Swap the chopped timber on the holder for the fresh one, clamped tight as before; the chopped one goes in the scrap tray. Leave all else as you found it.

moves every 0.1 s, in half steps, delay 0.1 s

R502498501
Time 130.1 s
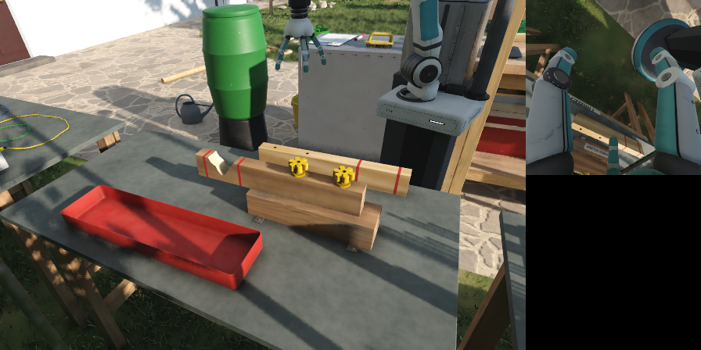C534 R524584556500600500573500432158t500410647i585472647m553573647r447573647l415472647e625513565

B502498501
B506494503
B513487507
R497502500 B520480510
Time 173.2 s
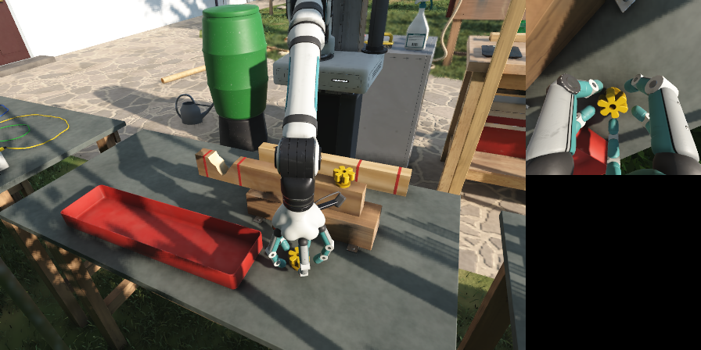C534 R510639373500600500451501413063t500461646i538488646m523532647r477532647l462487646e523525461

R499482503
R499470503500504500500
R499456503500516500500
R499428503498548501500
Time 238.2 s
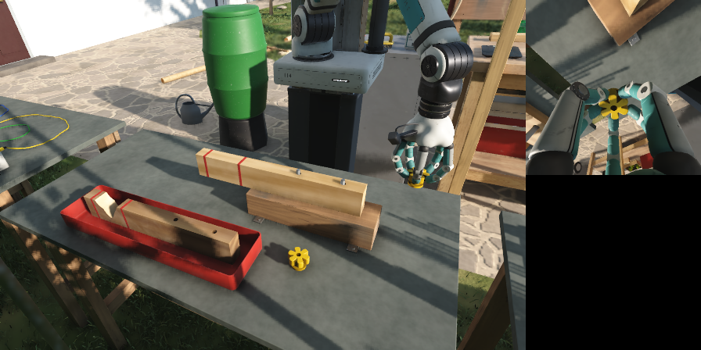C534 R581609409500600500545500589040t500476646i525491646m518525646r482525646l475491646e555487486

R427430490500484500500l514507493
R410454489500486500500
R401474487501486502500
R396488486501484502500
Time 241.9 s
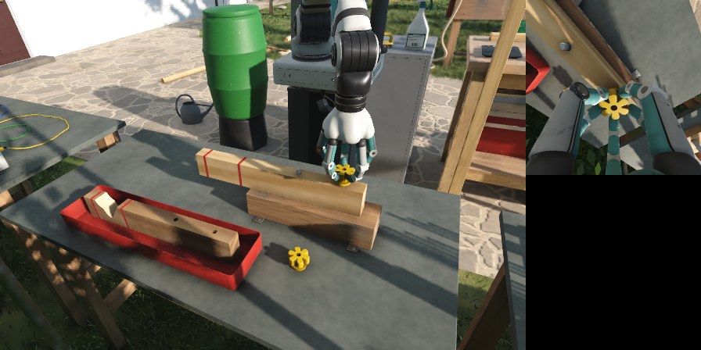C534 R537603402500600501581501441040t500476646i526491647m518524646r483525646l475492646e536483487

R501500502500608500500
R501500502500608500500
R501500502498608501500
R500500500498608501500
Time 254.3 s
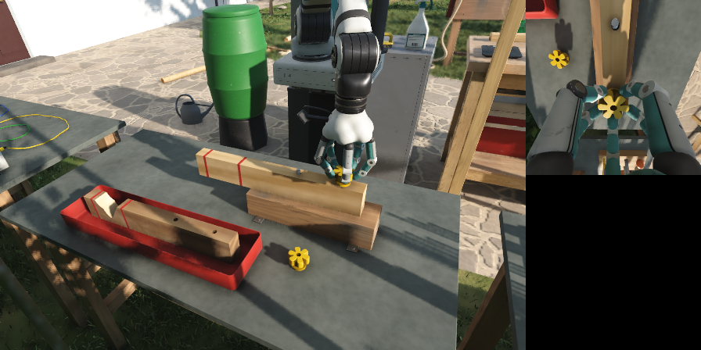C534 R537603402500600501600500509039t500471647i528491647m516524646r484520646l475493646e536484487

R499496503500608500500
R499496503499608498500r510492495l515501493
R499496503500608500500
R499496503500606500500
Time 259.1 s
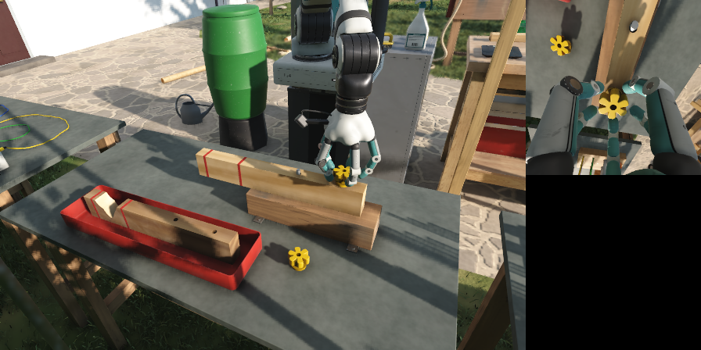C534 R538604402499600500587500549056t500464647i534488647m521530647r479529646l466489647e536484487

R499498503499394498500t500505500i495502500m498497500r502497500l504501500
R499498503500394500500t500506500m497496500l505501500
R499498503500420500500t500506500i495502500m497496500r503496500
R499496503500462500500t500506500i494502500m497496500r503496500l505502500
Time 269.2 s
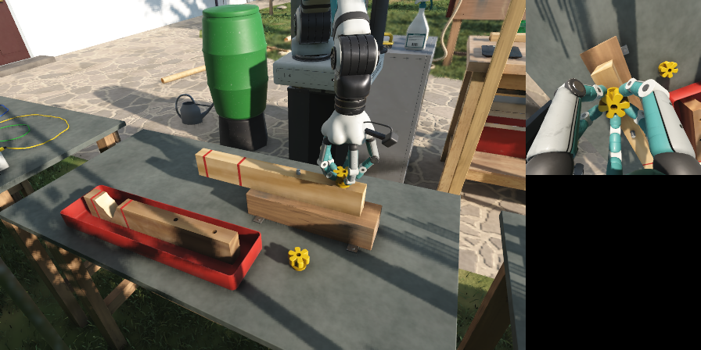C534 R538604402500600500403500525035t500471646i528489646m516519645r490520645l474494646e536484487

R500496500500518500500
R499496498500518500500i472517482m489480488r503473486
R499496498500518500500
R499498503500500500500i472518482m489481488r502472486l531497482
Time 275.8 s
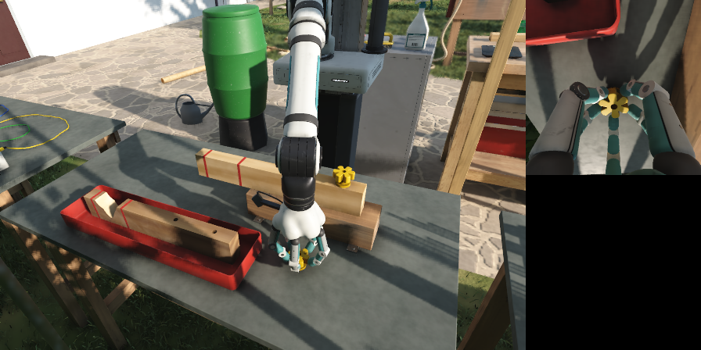C534 R510638373500600500600500509042t500474647i529491647m519526648r483525647l474491647e523525461

R499490503t500513494i485505493m489485492r510485492l517506492
R499476503t500512494
R499454503500492500500
R499428503500478500500t500511495l515505493
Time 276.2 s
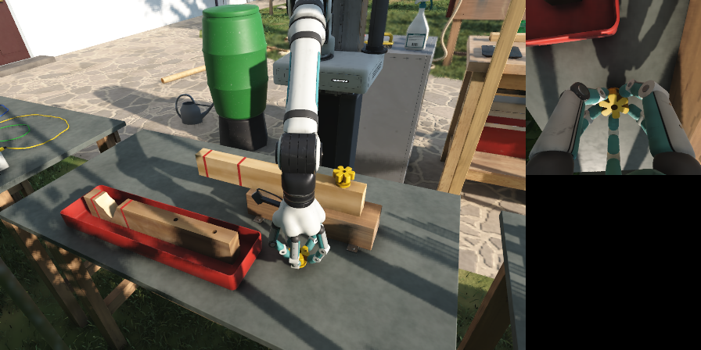C534 R510635373500600500600500509039t500476646i527490646m518525647r483523647l476492647e523523461

R500406504500464500500i487506494
R500392507500454500500
R500386514500452500500
R501390531500452500500
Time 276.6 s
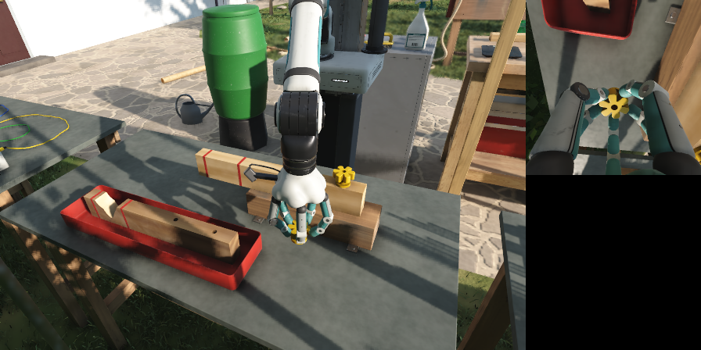C534 R510615374500600500593500536039t500476646i527490646m518525647r483523647l476492647e524512466

R501402554502452499500
R504424581502452499500
R506450598500452500500
R507474610500450500500
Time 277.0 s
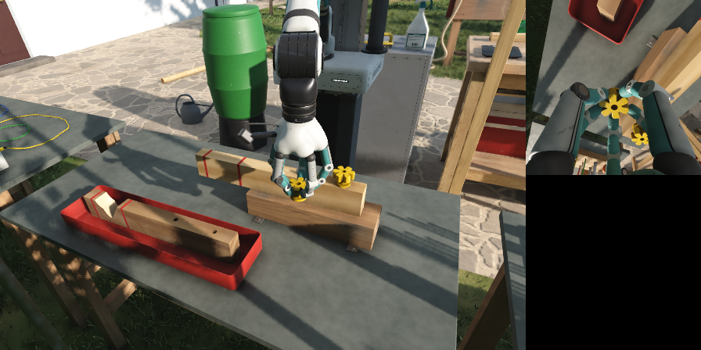C534 R511597387500600500574500567039t500476646i527490646m518525647r483523647l476492647e525494477

R506492613502452499500
R505502608502454499500
R504510588500462500500
R502520556500474500500i487507493m489486492r510486492l514506492
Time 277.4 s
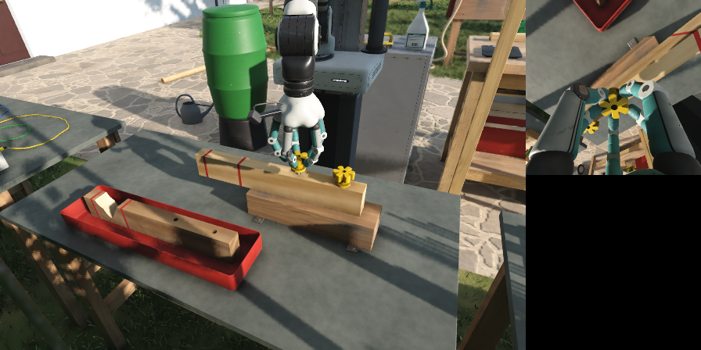C534 R513596409500600499547500588039t500476646i527490646m518525647r483523647l476492647e526479493

R500524526503486501500
R498514508503494501500
R499502503
hold
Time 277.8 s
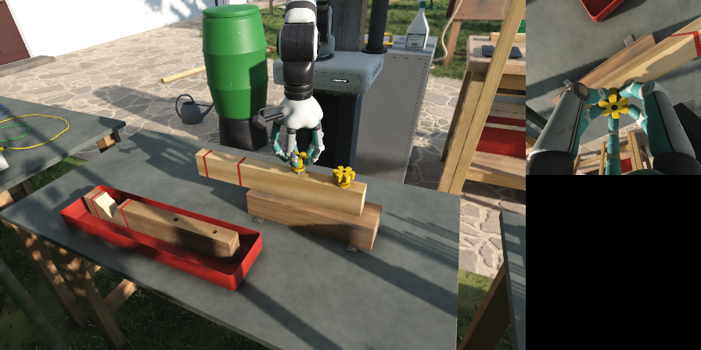C534 R513600414500600500538500592039t500476646i527491646m518525647r483523646l476492646e527477496

hold
R499498503
Ri488508494r510487493l514506493
hold
R501502502
R501504502
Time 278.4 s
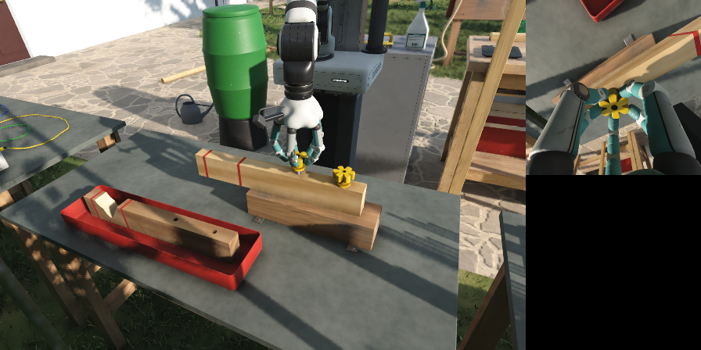C534 R513600414500600500538500592039t500476646i527491646m518525647r483524647l476492646e527477496

R501506502
R499506503
R499510503
R499510503
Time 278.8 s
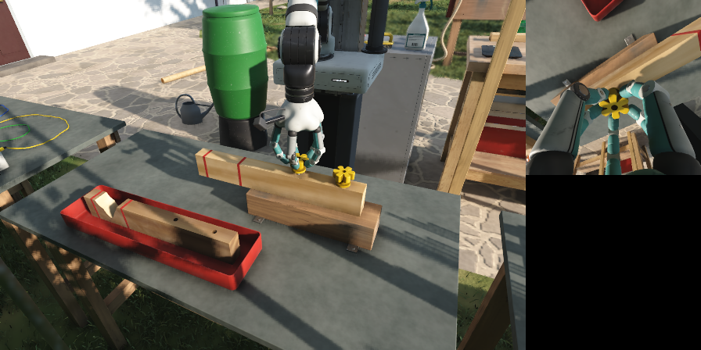C534 R513602414500600500538500592039t500476646i527491646m518525647r483524647l476492646e527478494

R499504503
hold
hold
R499502503499544498500
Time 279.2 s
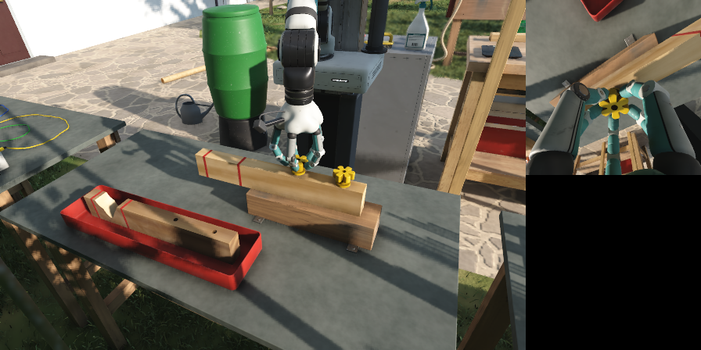C534 R513603414500600500538500592039t500476646i527491646m518525647r483524647l476492646e526478494

R499502503499588498500
R499502503500606500500
R499502503500608500500t500510496m488486493r511486493
R499502503500608500500
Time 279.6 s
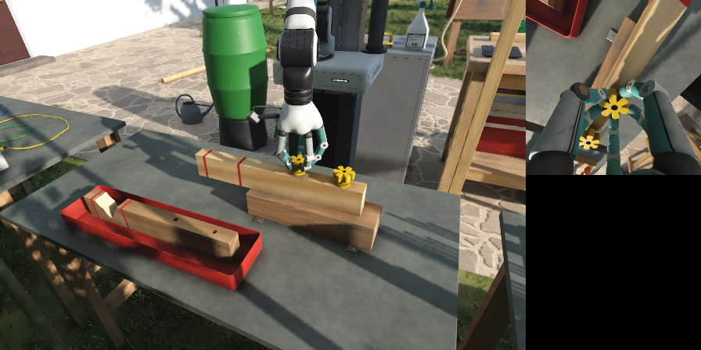C534 R513603414500600500584500555039t500476646i527491646m518525647r484524646l476492646e526478494

R499502503500610500500
R500502504500610500500
R500502504500608500500
R500502504500608500500
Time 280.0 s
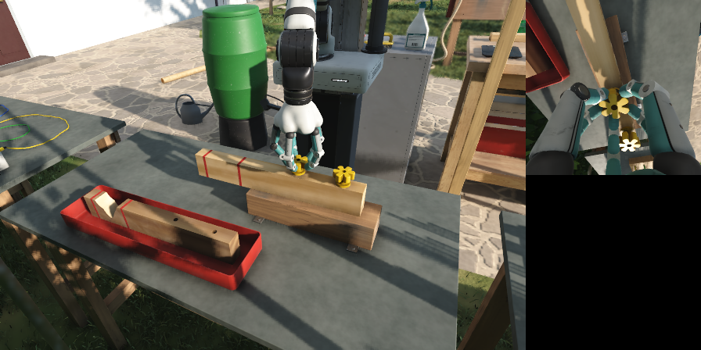C534 R513603414500600500598500478039t500476647i527491646m518525647r484524647l476492646e526478494

R500502504500610500500
R500502504500610500500
R502500503500608500500
R501500502500608500500
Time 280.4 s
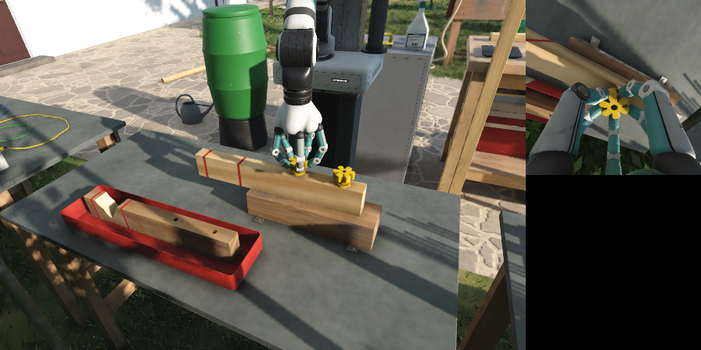C534 R513603414500600500545500410039t500476647i527491646m518525647r483524647l476492646e526478494

R501502502500610500500
R501502502499610498500t500510495i488509494
R501500502499608498500
R501500502500608500500
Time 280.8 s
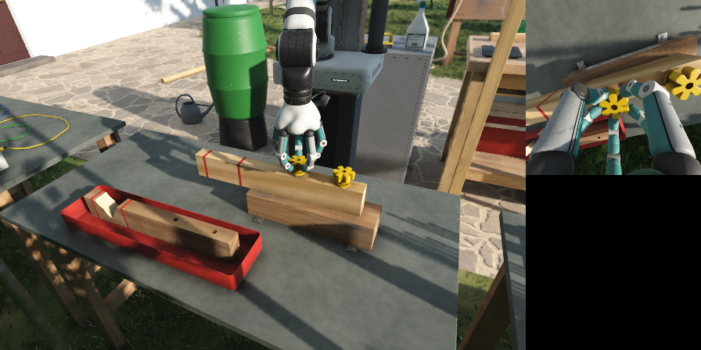C534 R513603414500600500477500403039t500476647i527491646m518525647r483524647l476492646e526478494

R501500502500610500500
R501500502500610500500
R500500500500608500500
R500500500500608500500
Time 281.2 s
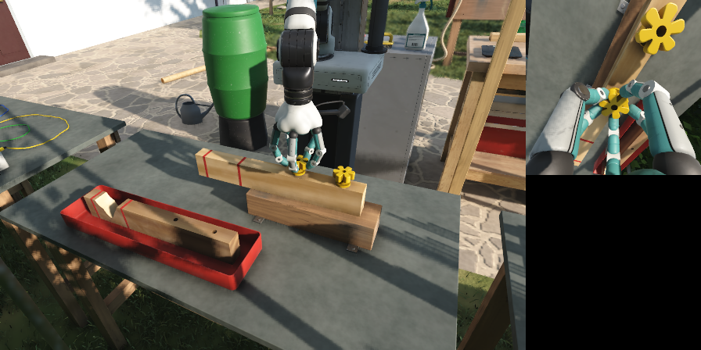C534 R513603415500600500414500448039t500476646i527491646m518525647r483524647l476492646e526478494

R500500500500610500500
R500500500499610498500
R498500501499608498500
R498500501500608500500t500508497i490507496m490488494r510488494l512505495
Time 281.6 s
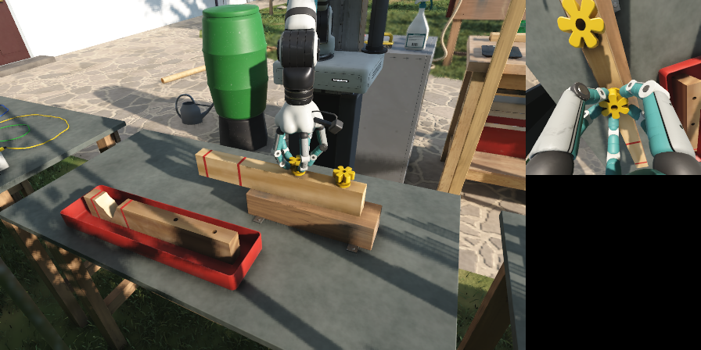C534 R513603414500600500403500525039t500476646i527491646m518525647r483524647l476492646e526478494

R498500501500610500500t500503499i496503498m496495498r504495498l505502498
R498500501498610501500t500499500i500501500m500500501r500500501l499500500
R498500501500608500500i501500500m500501500r500501500
R497502502500608500500m500501500r500501500
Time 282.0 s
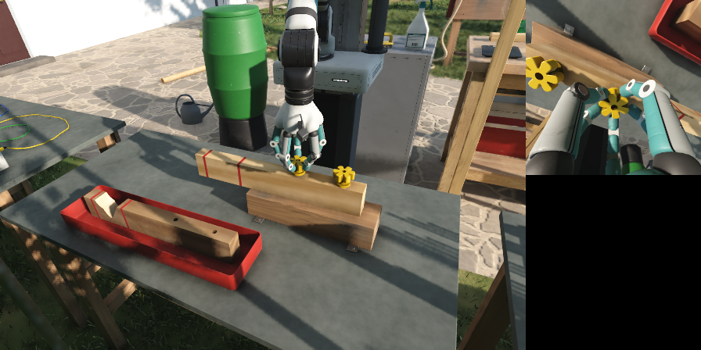C534 R513603414500600500450500586042t500475647i528490646m519526647r483525648l474492647e526478494

R498502504500554500500t500499499i501500499m500501499r499501499l499500499
R498500504498468501500t500498500i502500500m501502500r499501500l498499500
R498500504499412498500t500492500i507499500m504505499r497504499l494498500
R499498503500394500500t500487500i508498501m505505500r495507499l491498500
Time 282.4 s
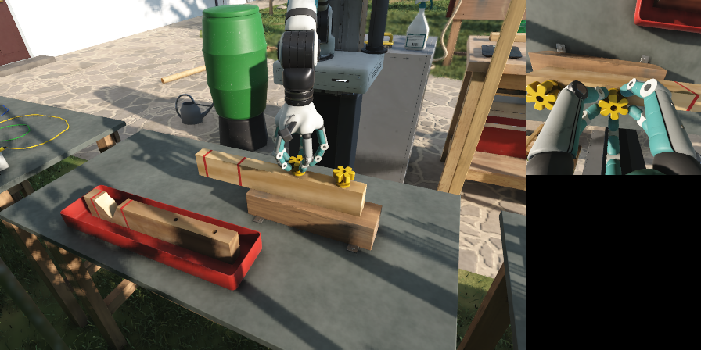C534 R513603414500600500462500592045t500474646i530490646m519527647r481526647l473490646e526478494

R499498503500392500500t500487500i506498501m503503500r496505500l491498500
R499496503500392500500t500494500i502499500m501500500r499502500l495499500
R499498503499392498500t500501500i499500500m499499500r501499500l499500500
R499498503499392498500m499498500r501498500
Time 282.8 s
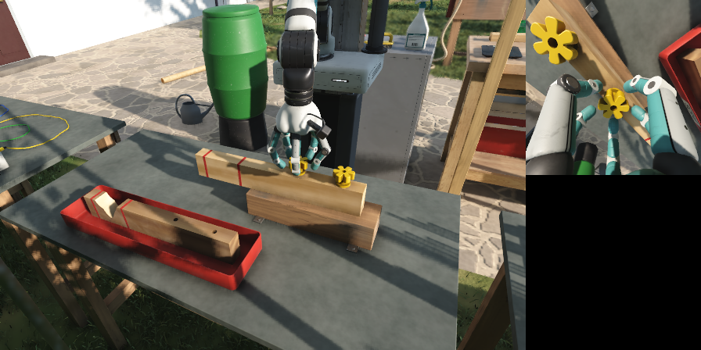C534 R513603414500600500407500537061t500461647i536489647m523531647r478531647l464488647e526478494

R499498503500394500500l502500500
R498496501500394500500i499500500m499499500
R498498501500392500500l501500500
R498498504500392500500
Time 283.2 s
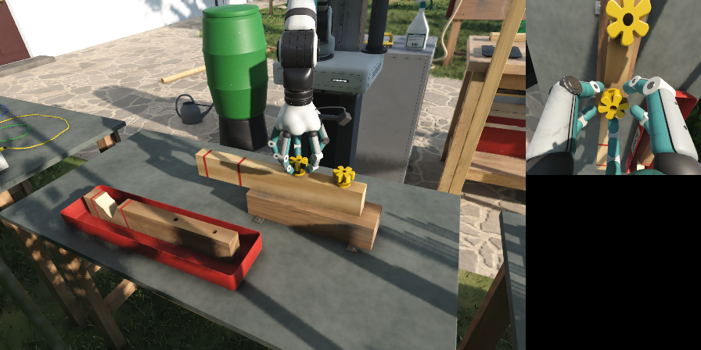C534 R513603414500600500408500460057t500464646i535489647m521529647r479529647l466489646e526478494

R499498503500392500500
R499498503499392498500
R499498503499392498500
R499498503500394500500
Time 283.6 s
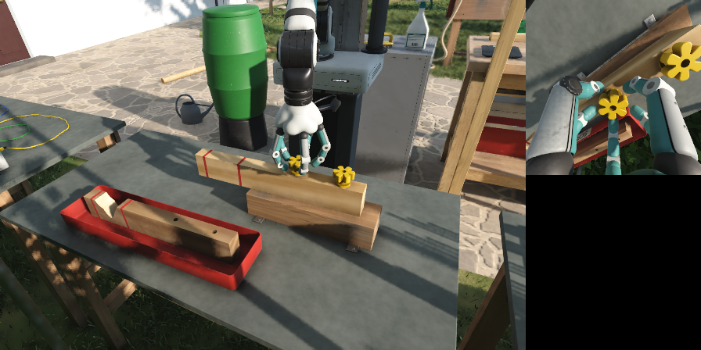C534 R513603414500600500464500407056t500464646i535489647m521529647r479529647l466489646e526478494

R499498503498394501500
R499498503500392500500
R499496503500392500500
R499498503500392500500
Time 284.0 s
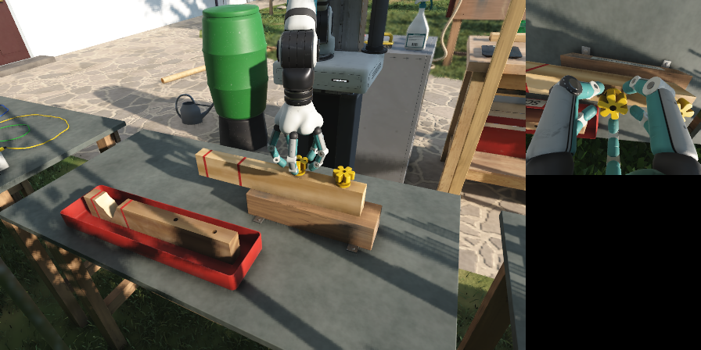C534 R513603414500600500542500409056t500464646i535489647m521529647r479529647l466489646e526478494

R499498503500392500500
R499498503500394500500
R499498503500394500500
R499498503499392498500
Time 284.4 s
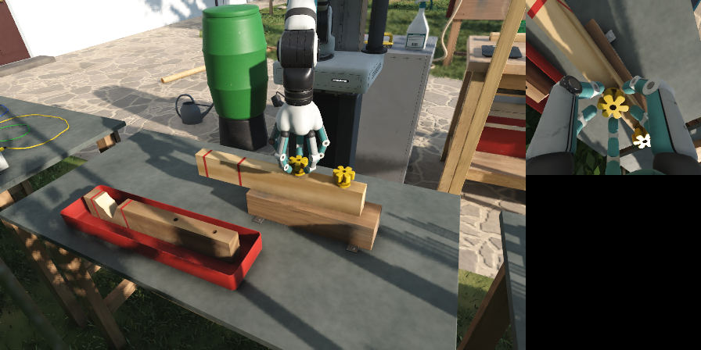C534 R513603414500600501594500466056t500464646i535489647m521529647r479529647l466489646e526478494

R499498503499392498500
R497498502498392501500
R499498503498392501500
R499496503500394500500t500502500i498501500m498497500r502498500l502501500
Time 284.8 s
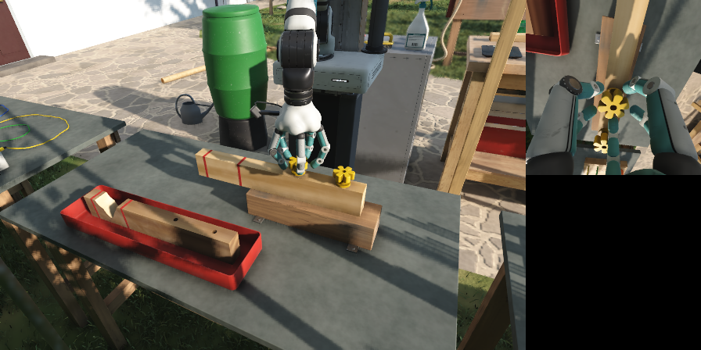C534 R513603414500600500590500544056t500464646i535489647m521529647r479529647l466489646e526478494

R499496503500394500500t500504500i495502500m497496500r503496500l504502500
R499498503500406500500t500504500m497496500r503496500l504502500
R499498503500444500500t500504500i495501500m497496500r503496500l504502500
Rt500504500i495501500m497496500r503496500l505501500
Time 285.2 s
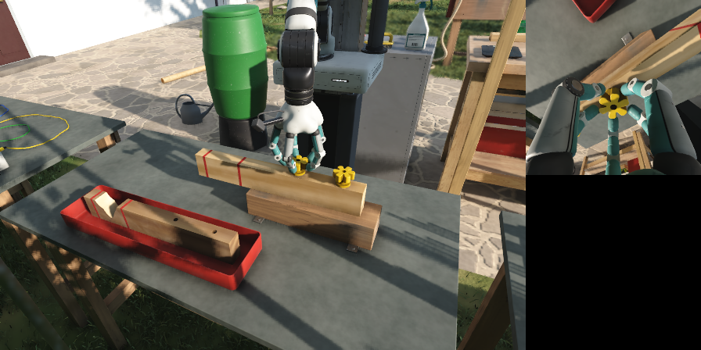C534 R513603414500600500540500592048t500468646i530490647m519526647r481526647l469490646e526478494

Rt500504500i495501500m497496500r503496500l505501500
Rt500499500i495502500m497495500r500499500l505501500
R499498503499514498500t500501499i499501499m499498499r501498499l502500499
R499500503500552500500t500505498i494502497m495494497r505493497l507502497
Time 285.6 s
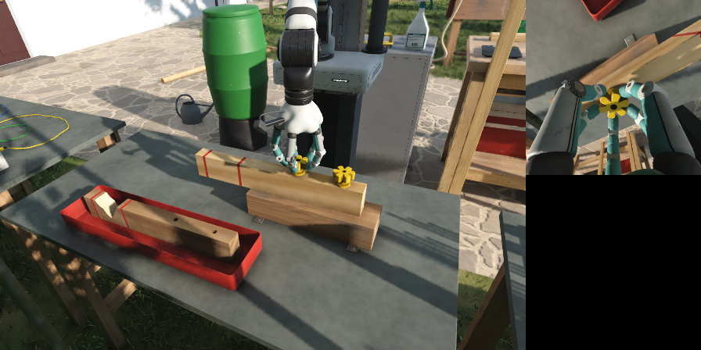C534 R513603414500600500538500592044t500469647i527491647m517523648r482524647l472491647e526478494

R498500501500590500500t500510496i488504494m491489493r509488494l513504494
R498498501500606500500t500512495i486504493m489487492r510486492l516505492
R498498504500608500500t500511496i487504494
R498498504500608500500
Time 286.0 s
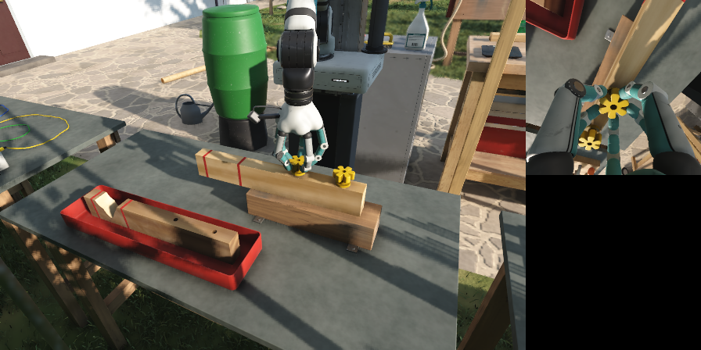C534 R513603414500600500591500542041t500471646i525492645m517521646r484523646l473492646e526478494

R498496504500608500500m489489493l515504493
R498496504500608500500
R499498503500608500500
R500498504500608500500
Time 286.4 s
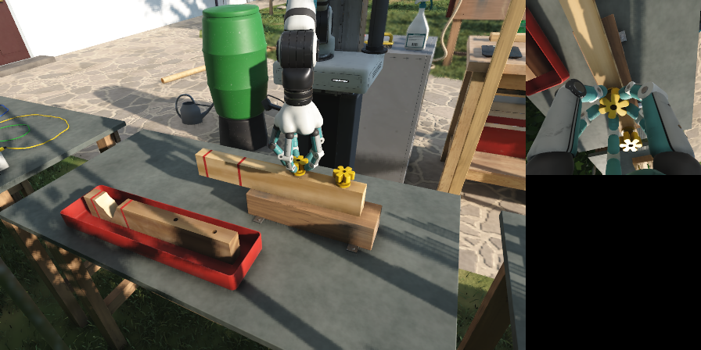C534 R513603414500600500597500474041t500471646i525492645m517521646r484523646l472492646e526478494

R500498504500608500500
R500498504500608500500
R500498504502606499500
R499498503502606499500
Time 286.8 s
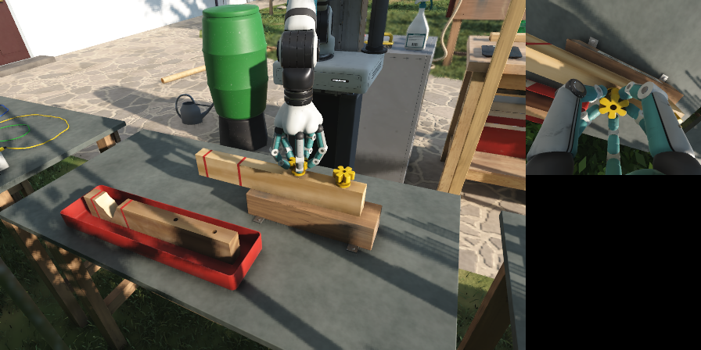C534 R513603414500600500549500413040t500471646i524492645m517521646r484523646l472492646e526478494

R499498503500608500500
R500496504500608500500
R500496504499608498500
R499498503499608498500i489503495m488489493r509486493l516504493
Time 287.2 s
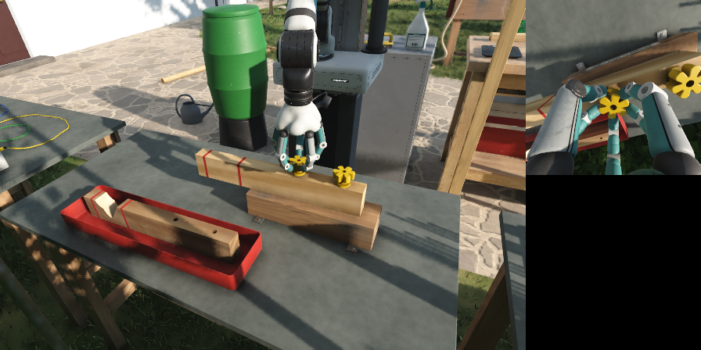C534 R513603414500600500463500407041t500471646i524493645m517521646r483523646l472492646e526478494

R501498502500608500500
R501496502500608500500
R501498502500608500500
R499498503500608500500
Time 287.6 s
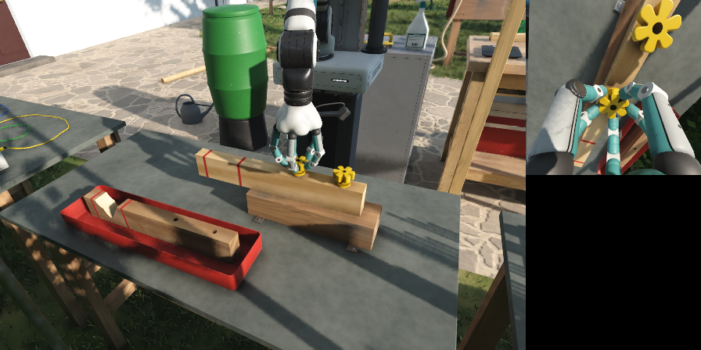C534 R513603414500600500408500461041t500471646i524493645m516522646r483523646l472492646e526478494

R501496502500608500500
R501498502498608501500
R501498502498608501500
R499496503499608498500t500508497i492501497m491492496r507489495l512503496
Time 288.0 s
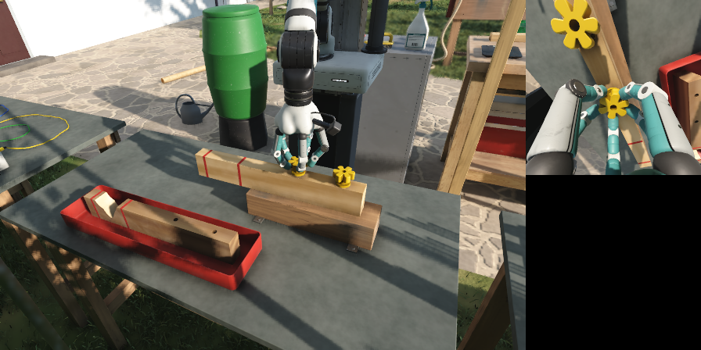C534 R513603414499600500404499529041t500471646i524493645m516522646r483523646l472492646e526478494

R499498503499608498500t500503499i497500499m497497499r502496499l504501499
R499498503500608500500t500499500i501500500m500500499r500501500l499500500
R501498502500608500500m500501500
R498498501500602500500t500499500r499501500
